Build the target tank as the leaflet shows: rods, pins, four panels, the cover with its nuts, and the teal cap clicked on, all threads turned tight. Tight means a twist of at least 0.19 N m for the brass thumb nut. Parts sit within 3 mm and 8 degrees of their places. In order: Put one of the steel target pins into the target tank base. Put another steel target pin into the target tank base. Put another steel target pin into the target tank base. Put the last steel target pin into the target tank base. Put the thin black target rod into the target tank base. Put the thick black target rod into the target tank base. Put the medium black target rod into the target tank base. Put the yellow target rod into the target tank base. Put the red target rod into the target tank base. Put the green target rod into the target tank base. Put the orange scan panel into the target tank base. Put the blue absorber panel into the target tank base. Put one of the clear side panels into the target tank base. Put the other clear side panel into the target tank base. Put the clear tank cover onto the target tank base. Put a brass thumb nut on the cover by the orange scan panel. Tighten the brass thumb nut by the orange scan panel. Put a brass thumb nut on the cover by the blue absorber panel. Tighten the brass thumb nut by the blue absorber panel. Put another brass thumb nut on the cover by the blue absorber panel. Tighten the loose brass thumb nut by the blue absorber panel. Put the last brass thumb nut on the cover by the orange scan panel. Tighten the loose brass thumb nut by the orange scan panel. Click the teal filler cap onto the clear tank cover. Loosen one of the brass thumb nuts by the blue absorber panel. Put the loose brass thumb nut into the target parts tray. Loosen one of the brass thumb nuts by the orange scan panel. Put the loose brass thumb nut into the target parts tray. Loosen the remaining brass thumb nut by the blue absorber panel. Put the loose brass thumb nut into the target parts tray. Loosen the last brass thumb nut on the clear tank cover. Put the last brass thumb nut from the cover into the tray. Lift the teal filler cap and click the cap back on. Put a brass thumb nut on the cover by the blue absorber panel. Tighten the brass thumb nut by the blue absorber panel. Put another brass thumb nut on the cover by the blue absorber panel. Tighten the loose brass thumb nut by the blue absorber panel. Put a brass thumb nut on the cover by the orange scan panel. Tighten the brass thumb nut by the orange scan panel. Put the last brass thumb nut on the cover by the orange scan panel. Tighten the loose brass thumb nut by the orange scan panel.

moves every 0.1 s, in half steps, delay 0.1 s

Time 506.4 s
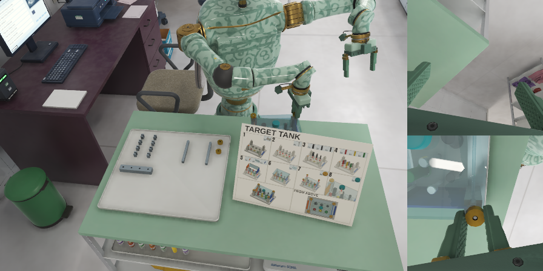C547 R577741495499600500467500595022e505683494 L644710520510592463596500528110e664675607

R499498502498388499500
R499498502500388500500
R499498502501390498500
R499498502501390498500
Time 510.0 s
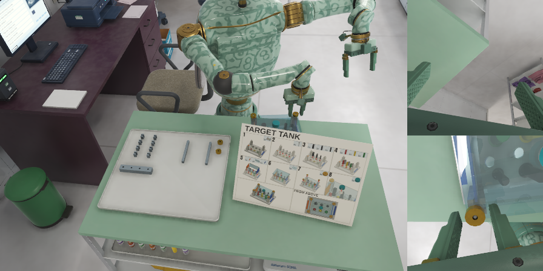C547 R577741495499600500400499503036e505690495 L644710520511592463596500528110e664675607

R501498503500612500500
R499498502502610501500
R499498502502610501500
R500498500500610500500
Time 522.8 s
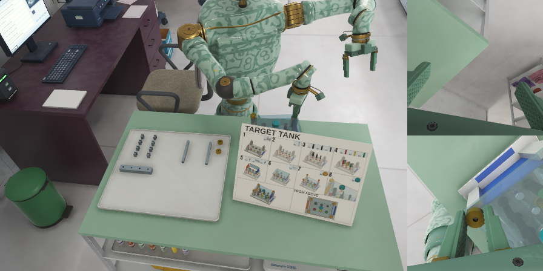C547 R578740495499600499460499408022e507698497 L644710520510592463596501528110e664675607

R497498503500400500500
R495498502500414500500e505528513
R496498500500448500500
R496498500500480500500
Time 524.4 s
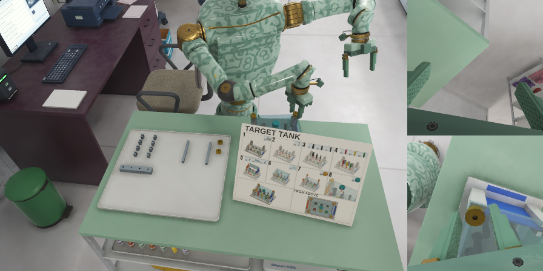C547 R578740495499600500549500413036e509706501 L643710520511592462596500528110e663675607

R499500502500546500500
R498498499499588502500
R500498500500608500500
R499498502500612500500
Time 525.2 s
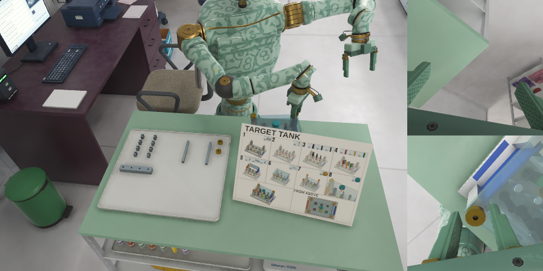C547 R577740495498600500431499428036e507697496 L644710520511592463596500528110e664675607

R499498502500612500500
R499498502500610500500
R500498500500610500500
R501498503500612500500
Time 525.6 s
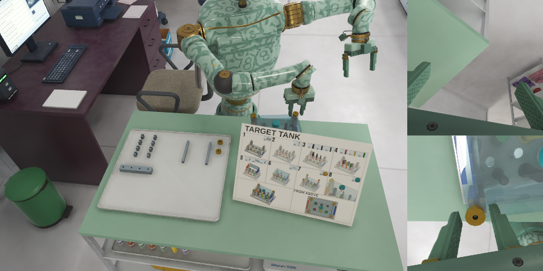C547 R577740495499600499400499502036e506690495 L644710520511592463596500528110e664675607

R499498502500612500500
R499498502500610500500
R499500502503610499500
R501500503503610499500
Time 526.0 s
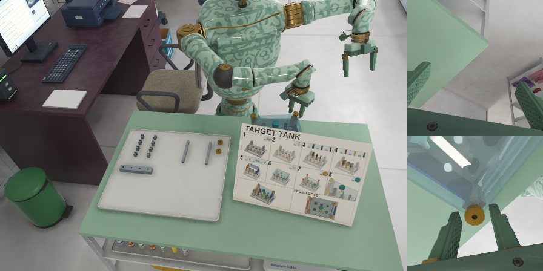C547 R578740495499600499435500576036e506683494 L644710520511592463596500528110e664675607

R499498502500610500500
R500498500500612500500
R499498502502610501500
R499498502502612501500
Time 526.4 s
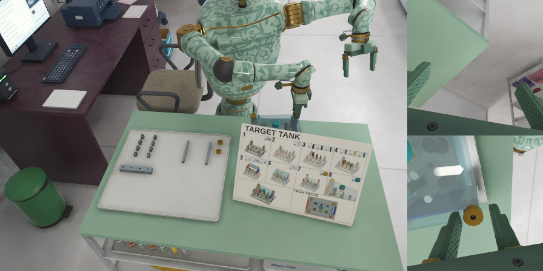C547 R578740495499600499512501599036e506676494 L644710520511592463596500528110e664675607

R499498502500610500500
R499500502500610500500
R500500500500606500500
R500498500500602500500
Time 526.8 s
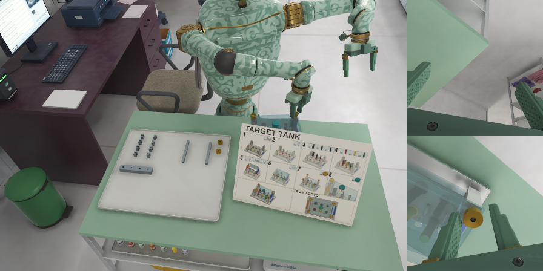C547 R578741495499600499582502558036e508668496 L644710520511592463596500528110e664675607

R499498502501590498500
R499498502501576498500
R499498502502556501500
R500498500502538501500
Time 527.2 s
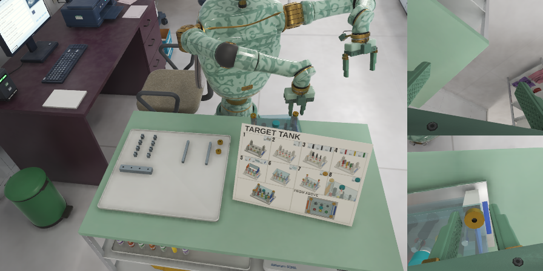C547 R578740495499600499600501498036e509662498 L644710520511592463596500528110e664675607

R500500500500520500500
hold
hold
R499498502500498500464
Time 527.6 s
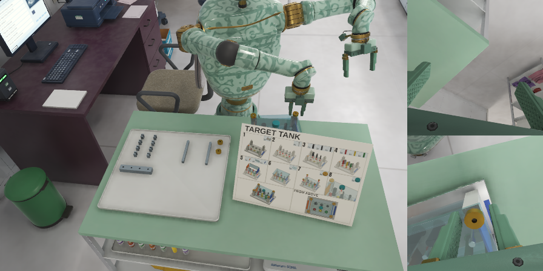C547 R578740495499600499599501485036e510661499 L644710520511592463596500528110e664675607

hold
hold
R502500501
R502500501500496500500
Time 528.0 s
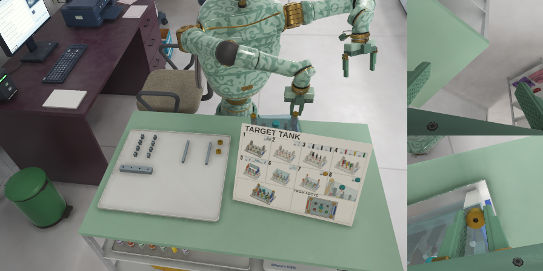C547 R577740495499600500599501486022e510661499 L643710520511592463596500528110e664675607

R501500498500478500500
R501498498500458500500
R500498496501448498500
R500498496499442497500
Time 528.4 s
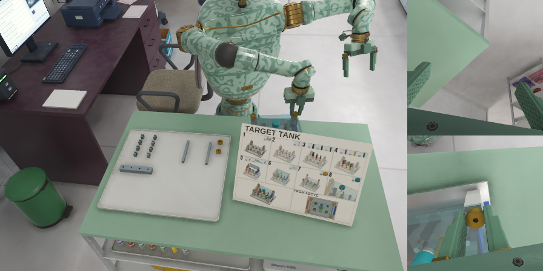C547 R577740495498600500600502507022e509663498 L644710520511592462596500528110e664675607

R500498496498424499500
R502498496498404499500
R502498496499392497500
R503498497499390497500
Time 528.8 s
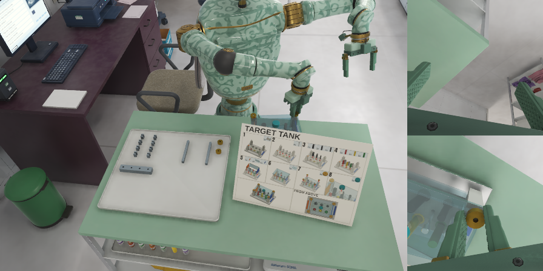C547 R577740495498600500578502563022e507668496 L643710520511592462596500528110e664675607

R503498497499392497500
R505498498499390497500
R505498498499392497500
R504498500499392497500
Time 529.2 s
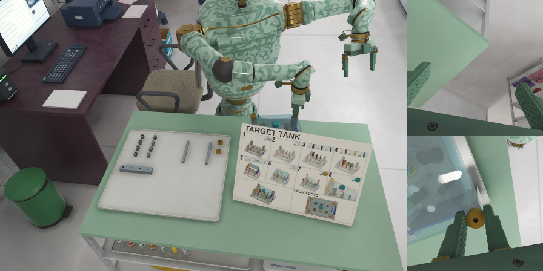C547 R576740495498600500509501600022e506676494 L643710520511592462596500528110e664675607

R506498501499390497500
R506498502501390498500
R505498504501392498500
R505498504501392498500
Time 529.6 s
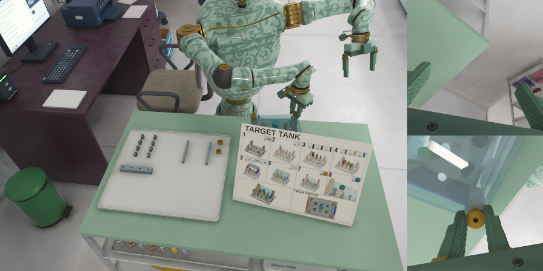C547 R577740495498600499434499575022e505683494 L643710520511592463596500528110e664675607

R504498506501390498500
R504498506501390498500
R501498507501392498500
R501498507501390498500
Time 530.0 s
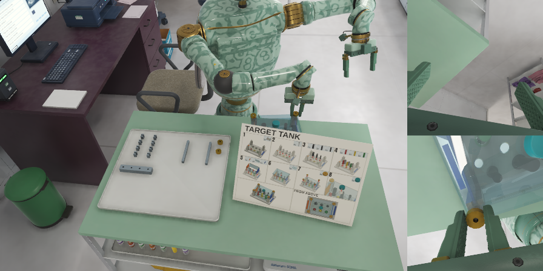C547 R577740494498600499400498505022e506689494 L644710520510592463596500528110e664675607

R499498506501390498500
R499498506503390499500
R498498506502392501500
R498498506500392500500
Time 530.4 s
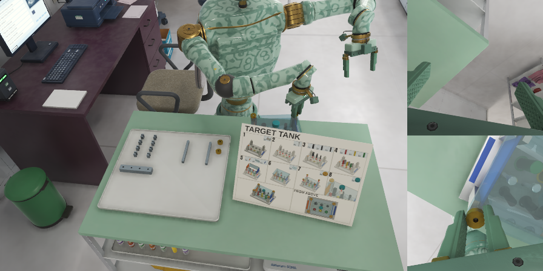C547 R578740495499600499427498431022e507695496 L644710520510592463596500528110e664675607

R496498505500390500500
R496498505500392500500
R494498504500398500500
R495498502500412500500
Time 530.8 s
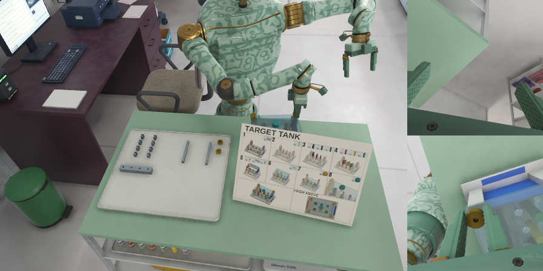C547 R578740495499600499499499400022e508701498 L644710520510592463596501528110e664675607

R493498501500448500500
hold
R494498499
hold
